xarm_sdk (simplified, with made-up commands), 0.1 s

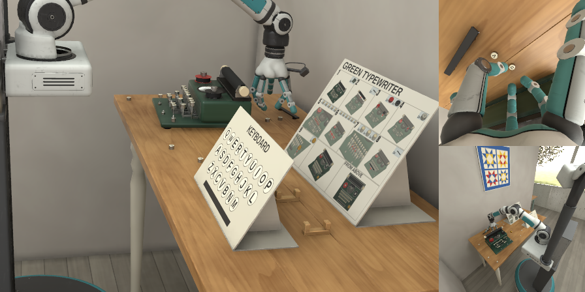R 724 145 54, -1 0 -100, -100 3 1, 35, tips 0 -25 147, 113 -37 129, 15 20 147, -15 21 146, -112 -36 130. Base. Camera 26 -1667 580, 27 90 -33, 96 -27 7
arm.set_servo_cartesian([724.2, 144.7, 54.4, 179.7, -0.2, -91.7])
arm.set_gripper_position(187)
arm.move_thumb(0.0, -25.4, 146.6)
arm.move_index(112.5, -37.1, 129.3)
arm.move_middle(15.1, 20.3, 146.6)
arm.move_ring(-15.0, 20.7, 146.5)
arm.move_little(-111.6, -36.2, 130.4)
base.move(0.0, 0.0, 0.0)

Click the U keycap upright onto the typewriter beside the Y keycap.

arm.set_servo_cartesian([724.2, 145.1, 33.8, 180.0, -0.2, -88.8])
arm.set_gripper_position(185)
arm.move_thumb(0.0, -25.5, 146.6)
arm.move_index(112.5, -37.1, 129.4)
arm.move_middle(15.2, 20.7, 146.5)
arm.move_ring(-15.2, 20.5, 146.4)
arm.move_little(-113.4, -36.7, 129.3)
base.move(0.0, 0.1, 0.0)
